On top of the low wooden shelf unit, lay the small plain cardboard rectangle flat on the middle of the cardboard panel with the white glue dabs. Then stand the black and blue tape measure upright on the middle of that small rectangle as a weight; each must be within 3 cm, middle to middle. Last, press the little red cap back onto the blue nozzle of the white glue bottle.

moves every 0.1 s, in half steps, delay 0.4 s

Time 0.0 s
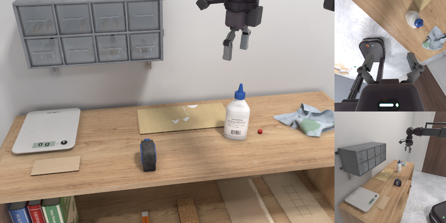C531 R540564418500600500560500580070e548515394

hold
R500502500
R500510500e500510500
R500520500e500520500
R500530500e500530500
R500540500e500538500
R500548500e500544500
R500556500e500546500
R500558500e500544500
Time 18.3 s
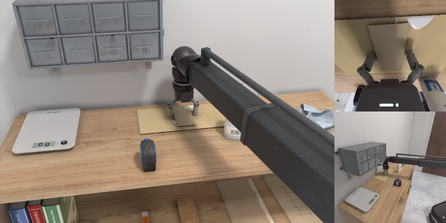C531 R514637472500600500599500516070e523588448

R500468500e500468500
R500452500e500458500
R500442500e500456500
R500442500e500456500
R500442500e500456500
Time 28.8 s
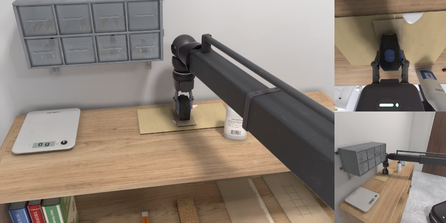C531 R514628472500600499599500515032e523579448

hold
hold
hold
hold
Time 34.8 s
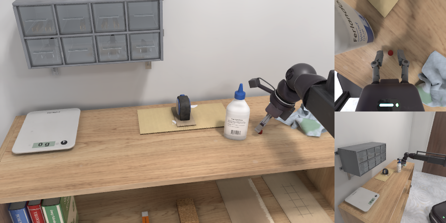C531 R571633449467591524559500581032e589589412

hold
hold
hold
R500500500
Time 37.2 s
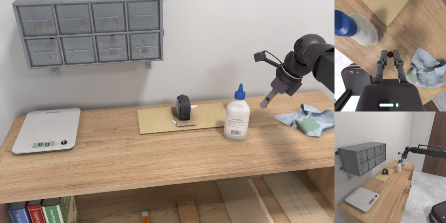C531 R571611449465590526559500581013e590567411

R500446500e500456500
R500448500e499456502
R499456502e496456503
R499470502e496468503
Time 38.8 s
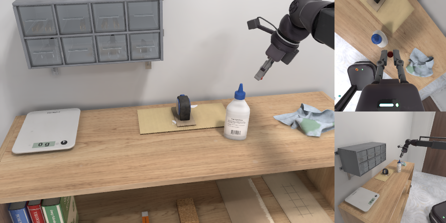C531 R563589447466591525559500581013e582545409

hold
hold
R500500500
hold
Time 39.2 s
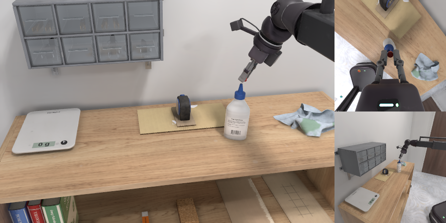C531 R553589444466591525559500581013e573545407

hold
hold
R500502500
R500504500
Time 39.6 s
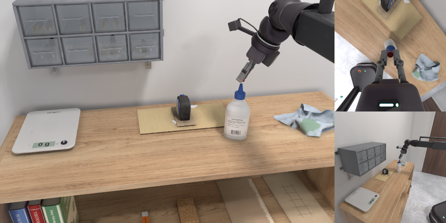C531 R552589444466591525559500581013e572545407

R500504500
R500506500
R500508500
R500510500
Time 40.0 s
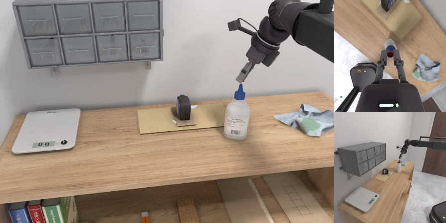C531 R552590444466591525559500581013e572545407

R500508500
R500508500
R500508500
R500508500
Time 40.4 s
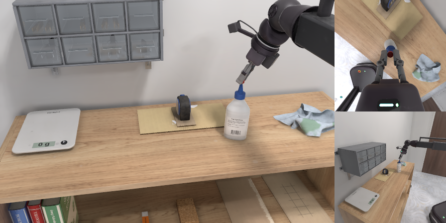C531 R552591444466591525559500581013e572547407

R500508500
R500506500
hold
R500506500
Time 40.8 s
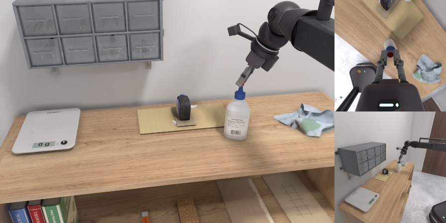C531 R552593444466591525559500581013e572549407

hold
hold
hold
hold
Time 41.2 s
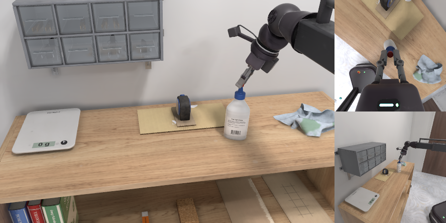C531 R552594444466590525559500581013e572550407

hold
hold
hold
hold
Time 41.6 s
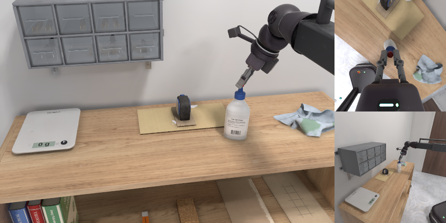C531 R552594444466590525559500581013e572550407

hold
R500504500
R500506500
R500508500
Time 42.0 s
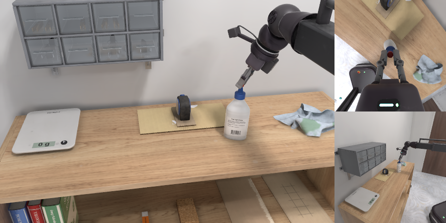C531 R552594444466590525559500581013e572550407

R499508502
hold
hold
hold
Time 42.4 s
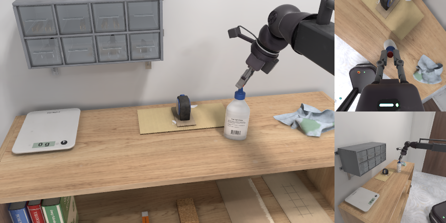C531 R552594444465590526559500581013e572550407

hold
hold
hold
hold
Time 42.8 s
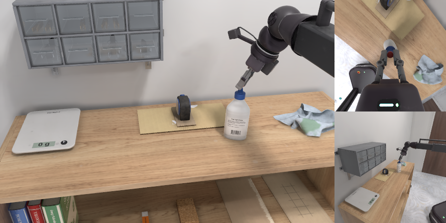C531 R552595444465590525559500581013e573551407

hold
hold
hold
hold
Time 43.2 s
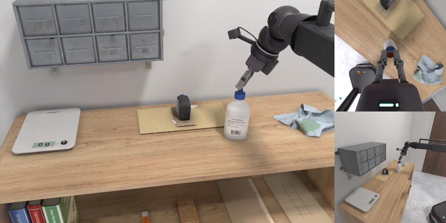C531 R552595444465590525559500581012e573551407

hold
hold
hold
hold
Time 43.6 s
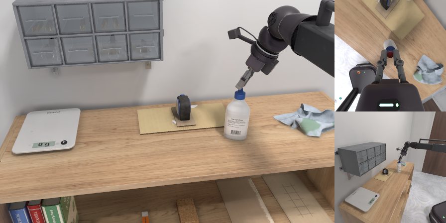C531 R552595444466590525559500581012e572551407

hold
hold
hold
hold
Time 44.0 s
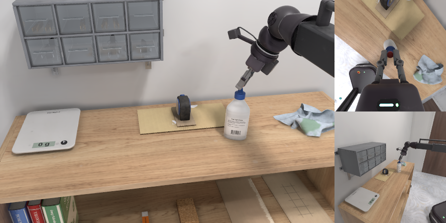C531 R552595444466590525559500581012e572551407

hold
hold
hold
hold
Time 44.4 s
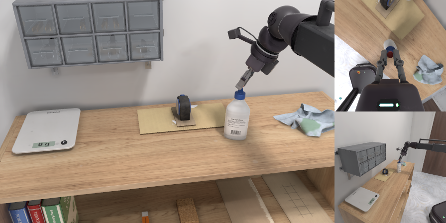C531 R552595444466590525559500581012e572551407

hold
hold
hold
hold
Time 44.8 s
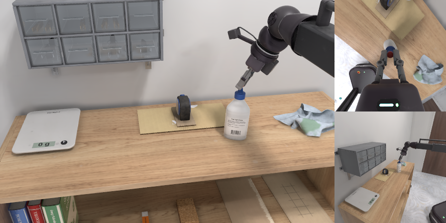C531 R552595444466590525559500581012e572551407

hold
hold
hold
hold
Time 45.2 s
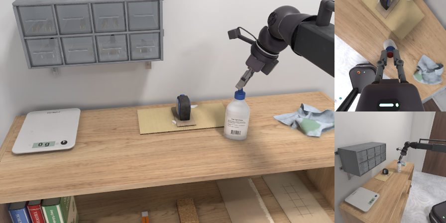C531 R552595444466590525559500581012e572551407

hold
hold
hold
hold
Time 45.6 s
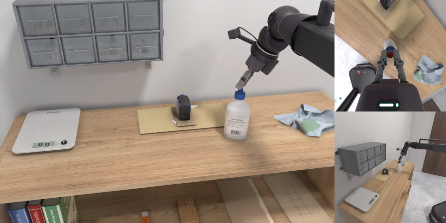C531 R552595444466590525559500581012e572551407

hold
hold
hold
hold
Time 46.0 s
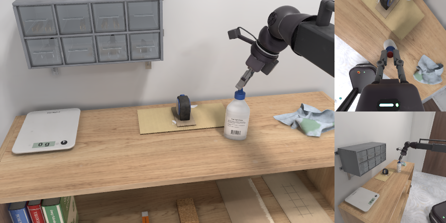C531 R552595444466590525559500581012e572551407

hold
hold
hold
hold
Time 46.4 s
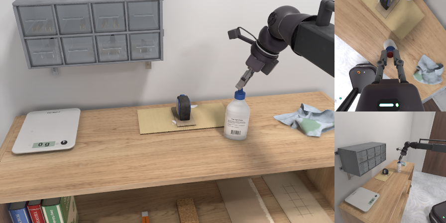C531 R552595444466590525559500581012e572551407

hold
hold
hold
hold
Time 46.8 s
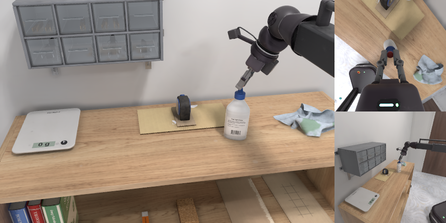C531 R552595444466590525559500581012e572551407

hold
hold
hold
hold
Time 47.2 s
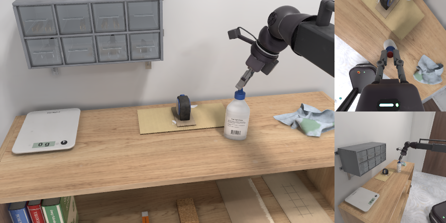C531 R552595444466590525559500581012e572551407

hold
hold
hold
hold
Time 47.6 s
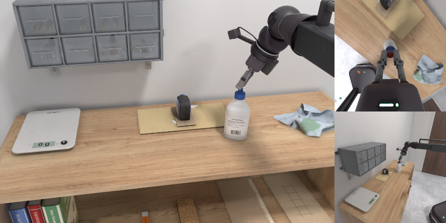C531 R552595444466590525559500581012e572551407

hold
hold
hold
hold
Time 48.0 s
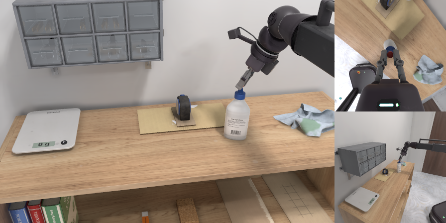C531 R552595444466590525559500581012e572551407

hold
hold
hold
hold
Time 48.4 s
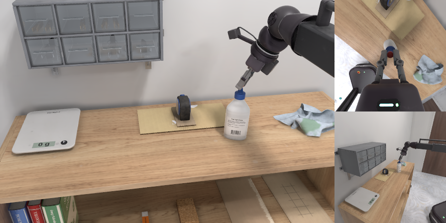C531 R552595444466590525559500581012e572551407

hold
hold
hold
hold
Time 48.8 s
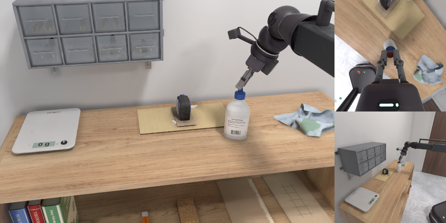C531 R552595444466590525559500581012e572551407

hold
hold
hold
hold
